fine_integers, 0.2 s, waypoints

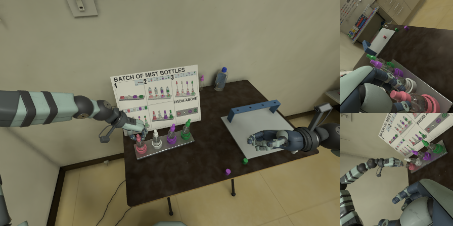R 331 -230 326, -47 82 32, 53 55 -64, 22, tips 13 16 105, 13 63 106, 5 37 62, -8 34 55. L 479 131 116, -1 0 -100, -19 98 0, 14, tips 13 -25 104, 20 -51 105, 4 -51 105, -8 -36 46. Base. Head 0 48. Camera 132 -1 661, 67 0 -74, 0 -100 0
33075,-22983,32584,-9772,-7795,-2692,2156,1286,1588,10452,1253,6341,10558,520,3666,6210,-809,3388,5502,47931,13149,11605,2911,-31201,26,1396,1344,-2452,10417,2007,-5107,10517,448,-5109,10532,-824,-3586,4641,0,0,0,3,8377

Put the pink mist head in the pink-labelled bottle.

33091,-22994,32577,-9847,-7780,-2680,2175,1300,1654,10454,1293,6395,10556,519,3688,6115,-811,3389,5400,47954,13130,11480,-6168,-30656,-42,62,1486,-4142,9840,1836,-4215,10196,454,-4339,10233,-821,-3542,4676,-19,-13,0,-68,8339
